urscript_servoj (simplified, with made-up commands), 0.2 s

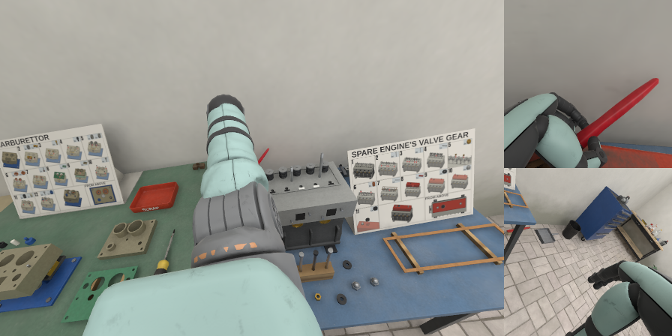R joints 120 106 -104 124 105 -62 50, 456 -326 1073, 0 0 -100, 98 21 0, 81, tips 13 -10 103, 18 89 104, 3 90 105. L joints 20 101 -118 88 102 73 84, 139 730 811, 85 -2 -53, 11 -97 22, 4, tips 17 -28 89, 15 -50 91, 5 -38 52. Torso joints 230. Base. Head 80 39. Camera 80 86 1364, 5 77 -64, 97 -18 -14
right: servoj([2.0876, 1.8454, -1.8166, 2.1665, 1.8402, -1.0840, 0.8738])
right: rq_move(0)
right: set_thumb([0.013, -0.010, 0.103])
right: set_index([0.018, 0.089, 0.104])
right: set_middle([0.003, 0.090, 0.105])
left: servoj([0.3473, 1.7667, -2.0642, 1.5363, 1.7817, 1.2683, 1.4720])
left: rq_move(244)
left: set_thumb([0.017, -0.028, 0.089])
left: set_index([0.015, -0.050, 0.091])
left: set_middle([0.005, -0.038, 0.052])
set_torso([0.230])
set_base([0.000, 0.000, 0.0000])
set_head([1.3887, 0.6733])

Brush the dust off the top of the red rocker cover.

right: servoj([2.0884, 1.8460, -1.8160, 2.1677, 1.8407, -1.0854, 0.8747])
right: set_middle([0.003, 0.089, 0.105])
left: servoj([0.3775, 1.7730, -2.0297, 1.5385, 1.7351, 1.2496, 1.4414])
left: rq_move(255)
left: set_thumb([0.018, -0.046, 0.079])
left: set_index([0.019, -0.033, 0.080])
set_base([0.000, 0.000, -0.0002])
